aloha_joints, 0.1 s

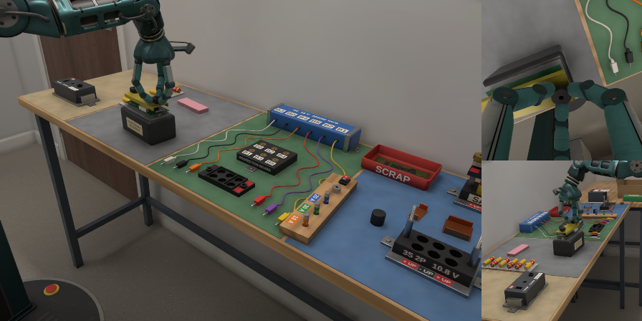R joints -64 23 75 29 -75 127, 242 436 924, 2 -6 -100, 43 -90 7, 19, tips 0 -19 151, 15 9 152, -15 9 152. Torso joints 825. Base. Camera 917 -247 1272, -45 74 -49, 85 53 2
[-1.118, 0.402, 1.301, 0.506, -1.317, 2.212, 0.13, 0.000, -0.019, 0.151, 0.015, 0.009, 0.152, -0.015, 0.009, 0.152, 0.825, 0.000, 0.000, 0.000]

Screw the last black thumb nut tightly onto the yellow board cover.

[-1.172, 0.336, 1.405, 0.235, -1.135, 2.750, 0.03, 0.000, -0.013, 0.149, 0.006, 0.003, 0.148, -0.006, 0.004, 0.148, 0.825, 0.000, 0.000, 0.000]
